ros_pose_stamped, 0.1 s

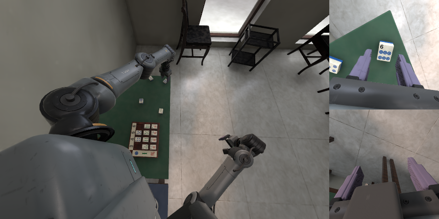R 536 -119 160, 0 0 -100, 0 -100 0, 94. L 509 574 55, 0 0 -100, 35 -94 0, 51. Base. Head 59 69. Camera 189 48 870, 19 31 -93, 86 -51 0
right_pose: {position: {x: 0.5358, y: -0.1189, z: 0.1600}, orientation: {x: 1.000, y: 0.000, z: 0.000, w: 0.000}}
right_gripper: {position: 0.0940}
left_pose: {position: {x: 0.5090, y: 0.5736, z: 0.0545}, orientation: {x: 0.984, y: 0.178, z: 0.001, w: 0.001}}
left_gripper: {position: 0.0508}
base: {forward: 0.0000, left: 0.0000, turn_left: 0.000}
head: {pan: 1.035, tilt: 1.200}

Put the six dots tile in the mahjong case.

right_pose: {position: {x: 0.5353, y: -0.1188, z: 0.1592}, orientation: {x: 1.000, y: 0.000, z: 0.000, w: 0.000}}
left_pose: {position: {x: 0.5089, y: 0.5734, z: 0.0507}, orientation: {x: 0.984, y: 0.179, z: 0.001, w: 0.001}}
base: {forward: -0.0001, left: -0.0001, turn_left: 0.000}
